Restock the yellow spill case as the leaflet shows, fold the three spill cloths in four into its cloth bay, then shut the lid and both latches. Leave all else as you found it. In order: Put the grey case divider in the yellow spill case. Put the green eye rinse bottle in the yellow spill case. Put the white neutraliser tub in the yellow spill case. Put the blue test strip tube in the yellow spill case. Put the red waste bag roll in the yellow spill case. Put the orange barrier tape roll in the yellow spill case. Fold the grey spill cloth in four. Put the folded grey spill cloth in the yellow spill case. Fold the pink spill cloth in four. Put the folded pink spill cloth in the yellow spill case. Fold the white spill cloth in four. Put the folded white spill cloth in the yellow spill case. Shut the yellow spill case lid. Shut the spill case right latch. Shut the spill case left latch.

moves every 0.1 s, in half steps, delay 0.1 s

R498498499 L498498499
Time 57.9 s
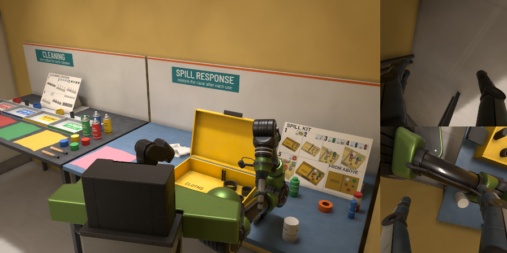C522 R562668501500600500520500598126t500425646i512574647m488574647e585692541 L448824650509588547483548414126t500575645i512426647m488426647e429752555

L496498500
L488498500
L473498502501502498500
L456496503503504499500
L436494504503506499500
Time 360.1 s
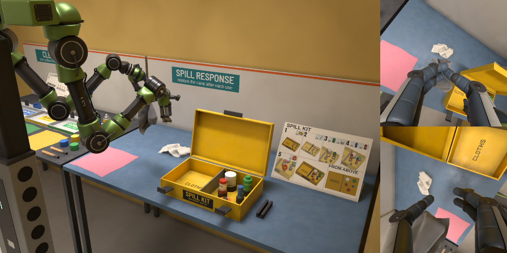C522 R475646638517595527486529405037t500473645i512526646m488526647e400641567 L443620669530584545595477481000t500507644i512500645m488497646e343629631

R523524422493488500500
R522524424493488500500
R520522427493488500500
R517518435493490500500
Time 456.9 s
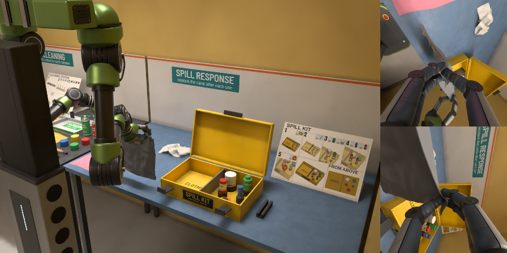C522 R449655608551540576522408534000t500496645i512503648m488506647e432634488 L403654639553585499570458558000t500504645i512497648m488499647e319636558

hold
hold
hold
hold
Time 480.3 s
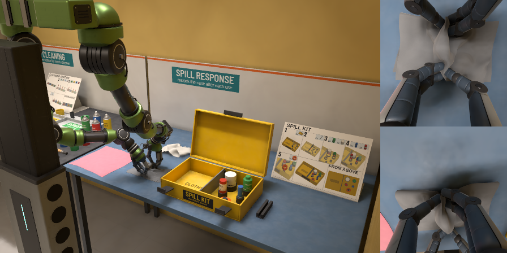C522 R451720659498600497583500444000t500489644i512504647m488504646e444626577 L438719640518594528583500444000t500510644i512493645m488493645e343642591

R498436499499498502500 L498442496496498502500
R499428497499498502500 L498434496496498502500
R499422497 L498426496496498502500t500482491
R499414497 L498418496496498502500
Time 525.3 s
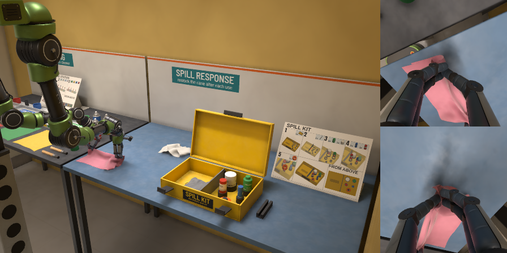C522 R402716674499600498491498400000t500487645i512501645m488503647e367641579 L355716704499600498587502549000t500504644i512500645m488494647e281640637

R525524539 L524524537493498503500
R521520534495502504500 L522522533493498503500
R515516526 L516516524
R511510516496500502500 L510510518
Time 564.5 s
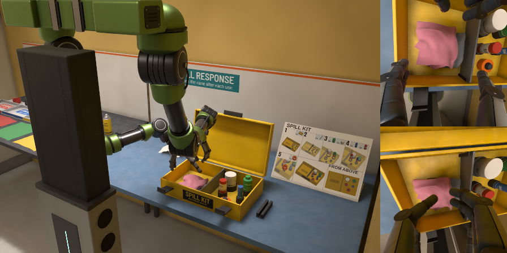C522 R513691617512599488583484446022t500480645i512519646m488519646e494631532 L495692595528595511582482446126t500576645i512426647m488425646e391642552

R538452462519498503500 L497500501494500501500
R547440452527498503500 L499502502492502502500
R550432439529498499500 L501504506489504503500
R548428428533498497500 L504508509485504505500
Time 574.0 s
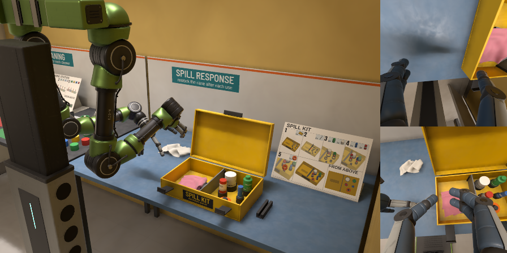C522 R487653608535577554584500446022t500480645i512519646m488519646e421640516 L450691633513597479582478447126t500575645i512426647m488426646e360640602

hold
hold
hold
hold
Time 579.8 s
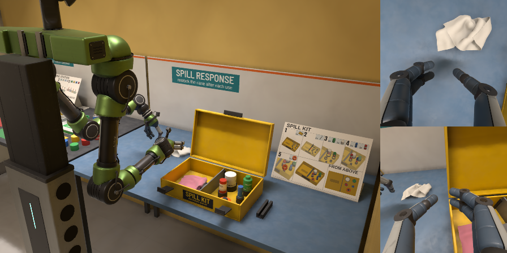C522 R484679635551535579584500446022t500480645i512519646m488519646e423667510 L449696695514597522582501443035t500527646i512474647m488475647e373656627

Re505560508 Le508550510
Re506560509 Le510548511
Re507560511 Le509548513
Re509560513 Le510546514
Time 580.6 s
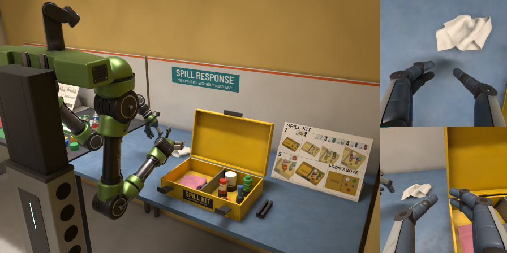C522 R484679635551535579584500446022t500480645i512519646m488519646e425685513 L449696695514597522582501443035t500527646i512474647m488475647e376671630

R499500497e513556517 L498500499e512540515
Re511548516 Le510532514
Re509538513 Le508526510
Re507530511 Le506520509
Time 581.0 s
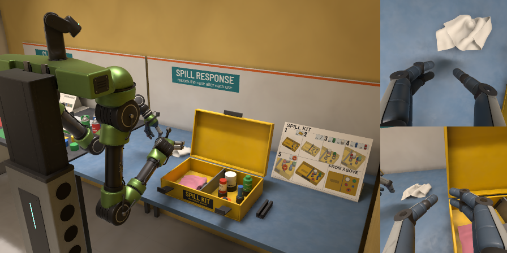C522 R484679635551535579584500446022t500480645i512519646m488519646e426693515 L449696695514597522582501443035t500527646i512474647m488475647e377677632

R498500499
Re505518508 L499500497e504510505
hold
hold
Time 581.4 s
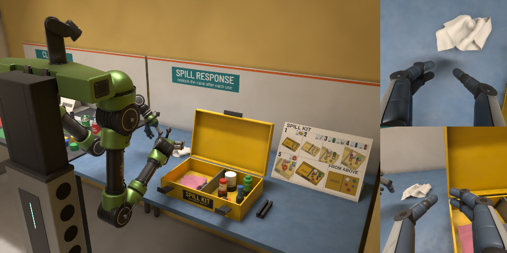C522 R484679635551535579584500446022t500480645i512519646m488519646e427696516 L449696695514597522582501443035t500527646i512474647m488475647e378679632

hold
hold
L500508504497500501500t500499500i500501500
L504516512496500502500t500495498i500504499m500503499
L508530521492500505500t500499500i500501500m500501500
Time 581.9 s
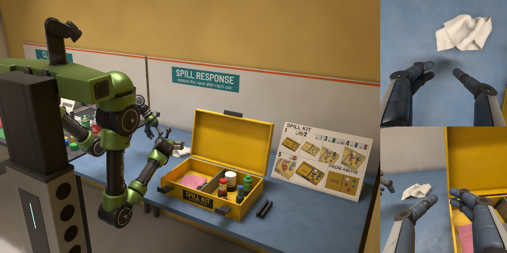C522 R484679635551534579584500446022t500480645i512519646m488519646e427696516 L450697696514597521582501443034t500526645i512475647m488475646e378679633

L513540527490500508500t500494498i500504499m500504499
L516546534487500509500t500501500i500500501m500500501
L516548534487500509500t500501500
L516546531487500509500i500499500
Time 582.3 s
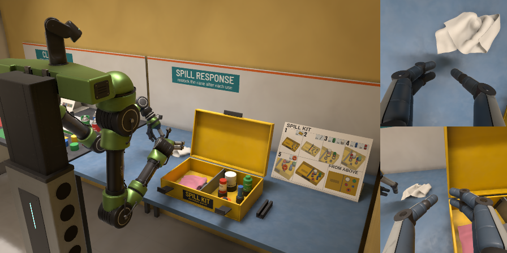C522 R484679635551535579584500446022t500480645i512519646m488519646e427696517 L452704701510598515582501443030t500524645i512476647m488476647e381674638

L515544526489502507500t500501501
L512540522489500507500
L512538519490500505500
L512536519491500506500
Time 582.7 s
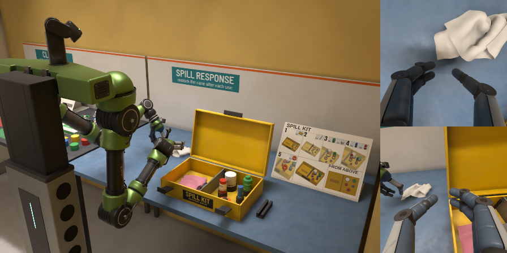C522 R484679635551535579584500446022t500480645i512519646m488519646e427696516 L454711705505600508582500443032t500525645i512476646m488476647e384668643

L511536516491500506500
L510530514492500505500
L506522509493500503500
L504514505496500502500
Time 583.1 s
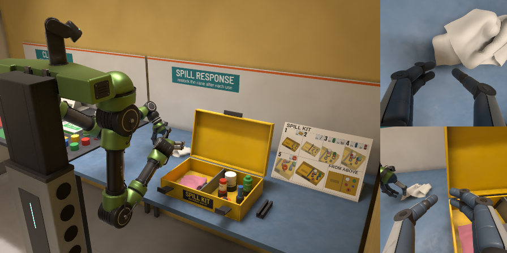C522 R484679635551535579584500446022t500480645i512519646m488519646e427696516 L456716707502600504582500443032t500525646i512476646m488476647e387663647

hold
hold
L498498499
hold
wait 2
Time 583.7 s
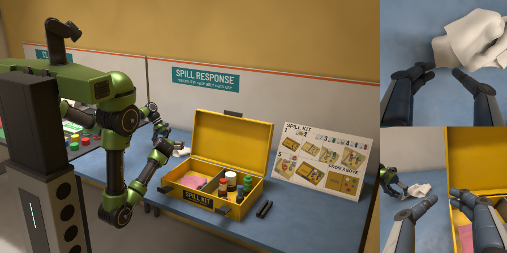C522 R484679635551535579584500446022t500480645i512519646m488519646e427696516 L456717708502600503582500443032t500525646i512476646m488476647e388661648

L504504500
L510508504
L515514507
L513518506
L511522505
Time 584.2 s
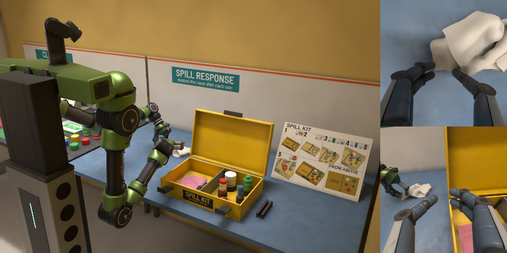C522 R484679635551535579584500446022t500480645i512519646m488519646e427696516 L458719709502600503582500443032t500525646i512476646m488476647e390659649

L508522503
L504522500
L501518498
L499514497
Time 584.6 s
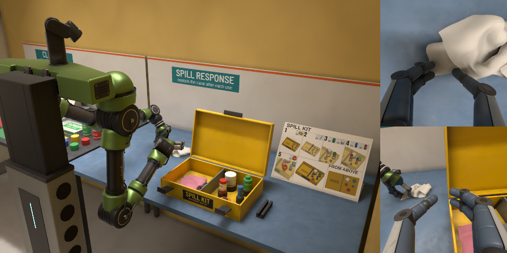C522 R484679635551535579584500446022t500480645i512519646m488519646e427696516 L459723709502600503582500443032t500525646i512476646m488476647e391656650

L498510499
hold
L497504498
hold
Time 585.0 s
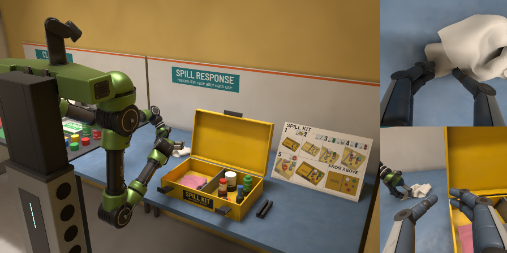C522 R484679635551534579584500446022t500480645i512519646m488519646e427696516 L459724709502600503582500443031t500525646i512476646m488476647e391656650

hold
L497504498497500501500t500495500i500504500m500505500
L497506498
Lt500495500i500504500m500505500
Lt500495500i500504500m500505500
L497506498499500502500t500495500i500504500m500505500
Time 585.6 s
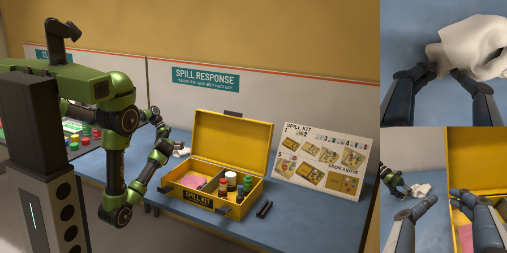C522 R484679635551535579584500446022t500480645i512519646m488519646e427696516 L459724709502600502582500443022t500520645i512480646m488481646e391654651

Lt500495500i500504500
Lt500496500i500504500m500504500
Lt500496500i500504500m500504500
Lt500496500i500504500m500504500
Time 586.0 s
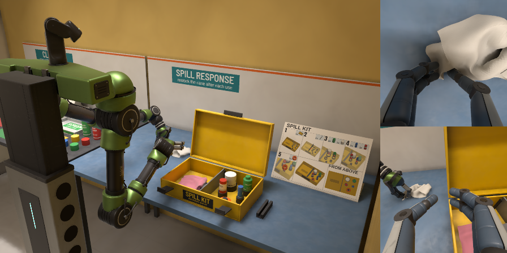C522 R484679635551535579584500446022t500480645i512519646m488519646e427696516 L459724709501600502582500442012t500514645i512484646m488486646e392654652

Lt500496500i500504500m500504500
Lt500496501i500504501m500504501
Li500504501
Lt500496500i500505500m500504500
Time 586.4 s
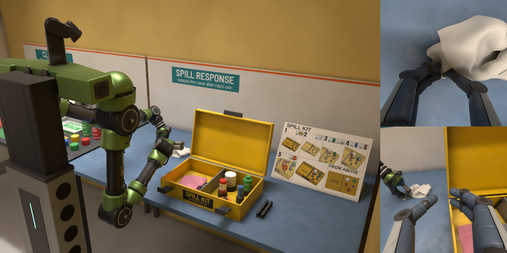C522 R484679635551534579584500446022t500480645i512519646m488519646e427696516 L459724710501600502582500442004t500510645i512488647m488490647e392654652

L496506495t500494500i500506500m500506500
Lt500499499i500507499
Li500507499m500502499
Lt500499499i500508499
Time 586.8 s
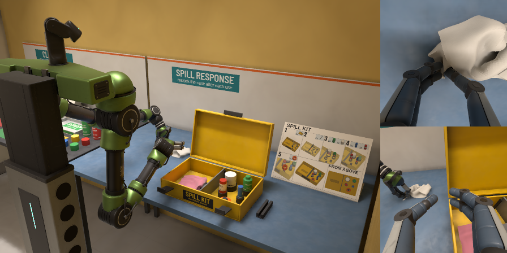C522 R484679635551534579584500446022t500480645i512519646m488519646e427696516 L459723709501600502582500443001t500510646i512491648m488492648e392654651

Li500507499
Lt500494497i500505497m500505498
Lt500486493i500511494m500512495
Lt500479489i500517491m500518492
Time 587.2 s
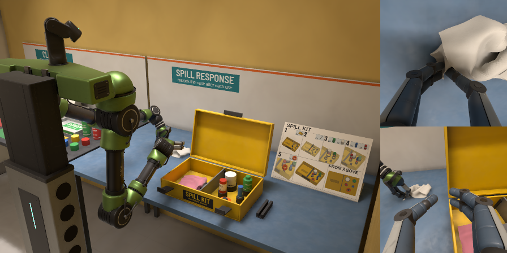C522 R484679635551535579584500446022t500480645i512519646m488519646e427696516 L459724709501600502582500443000t500510645i512494647m488492646e392654651

Lt500478488i500518491m500518492
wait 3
R498500499 L497502498
L497498498
Re498488496 L495494497e501486503
R498500499e495482492 L495486497e501480503
Re494472491 L498478496e501470503
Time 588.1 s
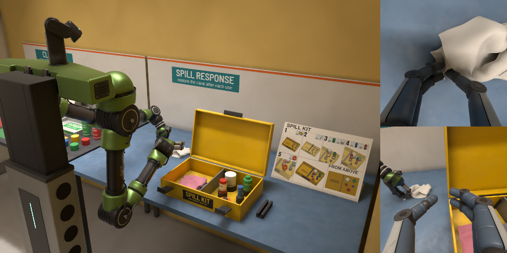C522 R484679635551535579584500446022t500480645i512519646m488519646e427695516 L459723709501600501582500442000t500510645i512493647m488495646e392653651

Re493468489 L498470496e502466504
Re493464489 L498466496e502462504
Re493460489 L499460497e502456504
Re491456487 L498456499m500515493e502452504
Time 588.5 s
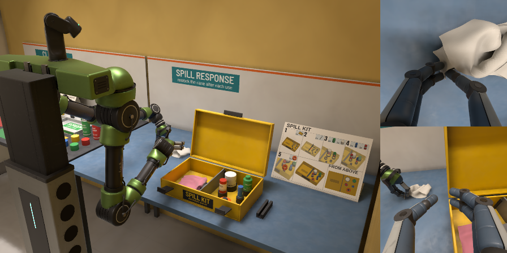C522 R484679635551534579584500446022t500480645i512519646m488519646e425690514 L459719709501600501582500442000t500510645i512493647m488495646e392648651

Re491450487 L498452499e502448504
Re491446487 L497448498e501444503
Re491442487 L497444498e501442503
Re493440489 L498442496e501438503
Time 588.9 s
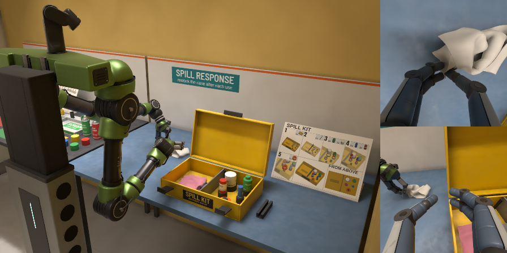C522 R484679635551534579584500446022t500480645i512519646m488519646e424682512 L459712709501600501582500443000t500510645i512493647m488495646e392641651

Re494438491 L498440496e502436504
Re495438492 L499438497t500480490e502434504
Re496438495 L499436497e501436503
Re496440495 L498434499e501438503
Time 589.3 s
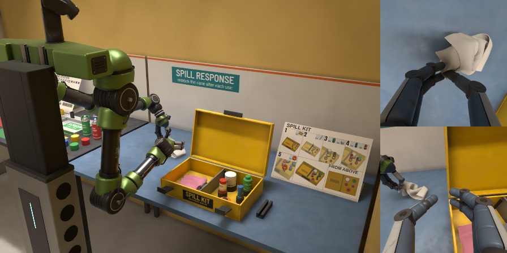C522 R484679635551534579584500446022t500480645i512519646m488519646e423672510 L459703709501600501582500443000t500508644i512495647m488496646e392632651

Re498442496 L497432498e501440503
Re498442499 L497434498e501440503
Re500442500 L497434498e501440503
Re502442501 L498436496e501438503
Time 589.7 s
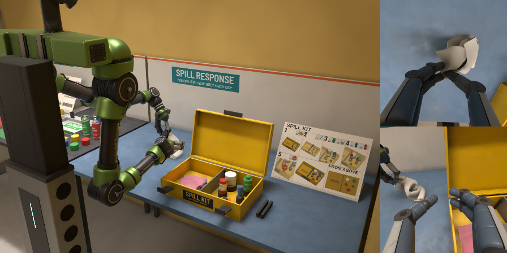C522 R484679635551534579584500446022t500480645i512519646m488519646e422663510 L459693709501600501582500443000t500508645i512494647m488496646e391623651

Re501442503 L499436497e501436503
Re502442504 L499440497e502436504
Re504444505 L499442497e502436504
Re503444507 L497444498e502436504
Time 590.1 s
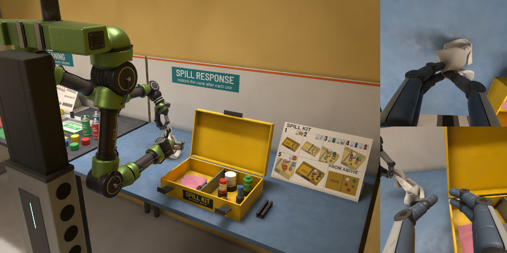C522 R484679635551534579584500446022t500480645i512519646m488519646e422654510 L459684709501600501582500443000t500508645i512495647m488496646e391614651

Re505444508 L497448498e502434504
Re506446509 L497452498e502434504
Re506452509 L497456498e502442504
Re505462508 L499460497e502452504
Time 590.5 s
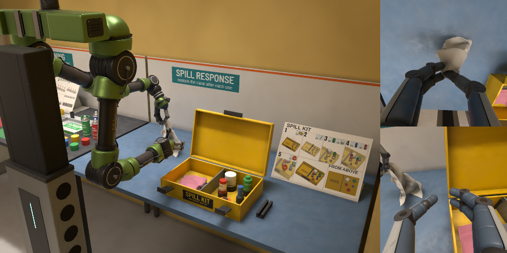C522 R484679635551534579584500446022t500480645i512519646m488519646e423646510 L459676709501600501582500443000t500508645i512495647m488496646e391605651

Re505470508 L499466497e502460504
Re505476508 L499470497e502468504
L497476498e502472504
R498496499 L497480498e501478503
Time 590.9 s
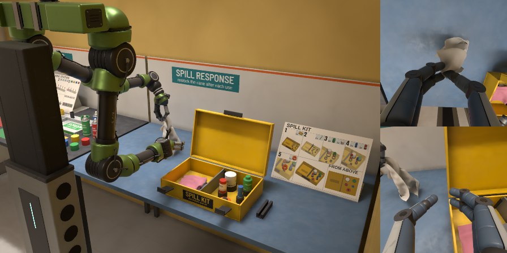C522 R484679635551534579584500446022t500480645i512519646m488519646e423641511 L459671709501600501582500443000t500508645i512495647m488496646e392600651

hold
hold
hold
hold
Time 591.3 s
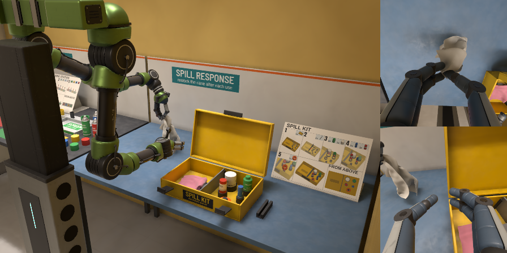C522 R484679635551535579584500446022t500480645i512519646m488519646e424640511 L459670709501600501582500443000t500508645i512495647m488496646e392599651

hold
hold
hold
hold
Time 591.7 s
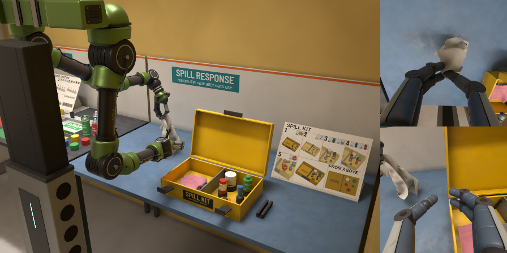C522 R484679635551535579584500446022t500480645i512519646m488519646e424640511 L459669709501600501582500443000t500508645i512495647m488496646e392599651

hold
hold
hold
hold
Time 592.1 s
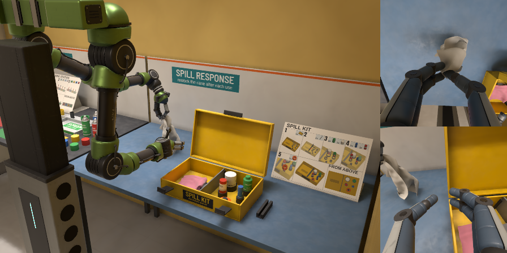C522 R484679635551535579584500446022t500480645i512519646m488519646e424640511 L459669709501600501582500443000t500508645i512494647m488496646e392599651

hold
hold
hold
hold
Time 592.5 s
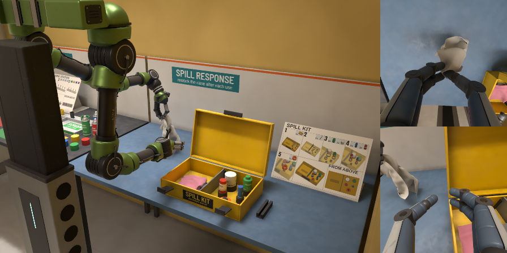C522 R484679635551535579584500446022t500480645i512519646m488519646e424640511 L459669709501600501582500443000t500508645i512495647m488496646e392599651

hold
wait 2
R498500496 L497490493501500498500
R494500494503496499500 L496480488502498497500
R488500490503494499500 L495464478505496496500
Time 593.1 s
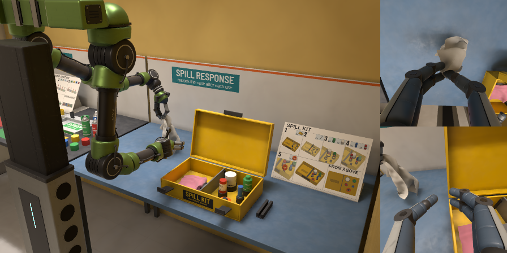C522 R484679635551534579584500446022t500480645i512519646m488519646e423640511 L459668709501600502582500443000t500508645i512494647m488496646e391601650

R482500487504490498500 L492448467508492495500
R475500484504486498500 L489430458510490492500
R471502482504484498500 L487418449513488491500
R468502480506482499500 L486412444514488490500
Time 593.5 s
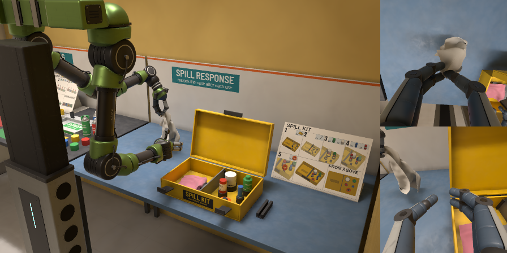C522 R481679633546532583587500451022t500480645i512519646m488519646e422639510 L458659704505600507585500447000t500508645i512494647m488496646e386612643

R469502478507482497500 L487412442514488490500
R470502481507480497500 L488416440511488490500
R471502482507480497500 L489422439511488490500
R473502483507480497500 L490430437511488490500
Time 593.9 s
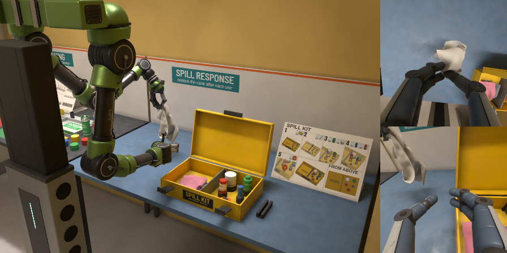C522 R476680630538529588592500460022t500480645i512519646m488519646e420639509 L457646695510599514588498452000t500508644i512494647m488496646e382620634

R473502483506480499500 L492438434509488489500
R473504483506480499500 L495442433509488489500
R472504485506478499500 L496444431509488489500
R472504485506478499500 L497446430509488489500
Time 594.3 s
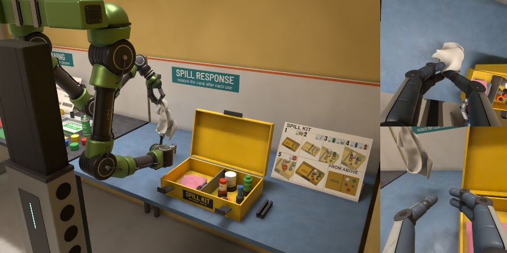C522 R472680628528526592596501471022t500480645i512519646m488519646e418639510 L456637685514597520590496458000t500508644i512495647m488496646e380626627

R474504486506478499500 L494446430509488489500
R474504486506478499500 L494446430509488489500
R474504486506480499500 L493448432510488492500
R474502486506480499500 L496452436508490491500
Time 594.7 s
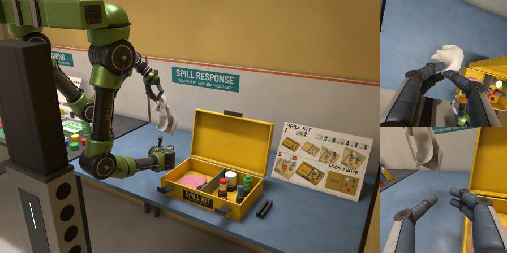C522 R468681626518523596598501482022t500480645i512519646m488519646e418639511 L456629675518595526593493463000t500508644i512495647m488496646e378629621

R478502486504482498500 L496456443507492493500
R483500489504486498500 L497466456506494494500
R488500493503490499500 L497476467505496496500
R492500497 L498486480
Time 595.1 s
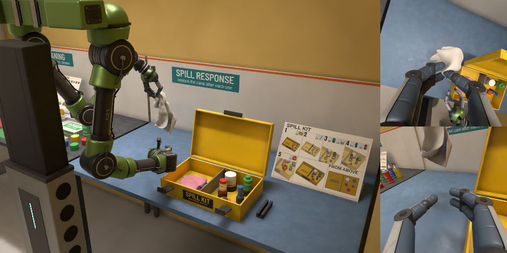C522 R465681624510521597599500490022t500480645i512519646m488519646e418639513 L456623668520593531594491467000t500508644i512495647m488496646e378631617

L499492490501498498500
hold
hold
hold
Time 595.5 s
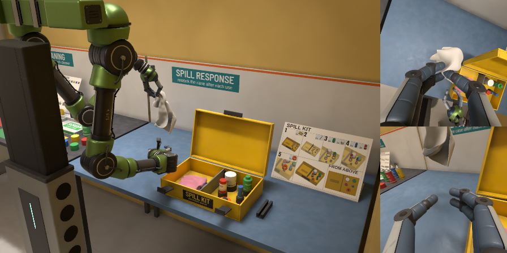C522 R464682624509520597600500491022t500480645i512519646m488519646e418639513 L456622667520593531594490467000t500508644i512495647m488496646e378631616

L497498498
hold
hold
hold
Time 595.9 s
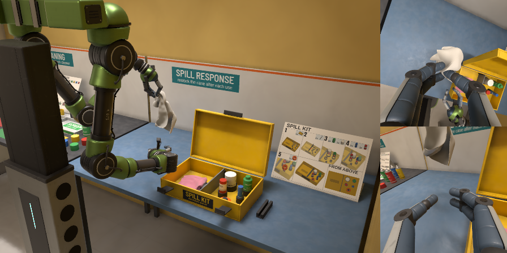C522 R464682624509520597600500491022t500480645i512519646m488519646e418639513 L456622666520593531594490467000t500508644i512495647m488496646e378631616

hold
hold
hold
hold
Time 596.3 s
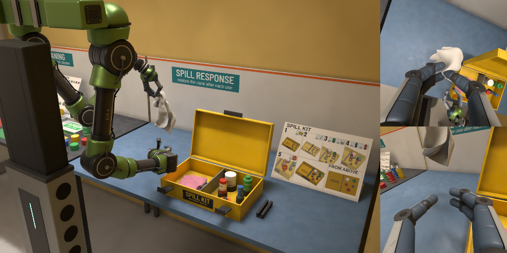C522 R464682624509521597600500491022t500480645i512519646m488519646e418639513 L456622666520593531594490467000t500508644i512495647m488496646e378631616

hold
hold
hold
hold
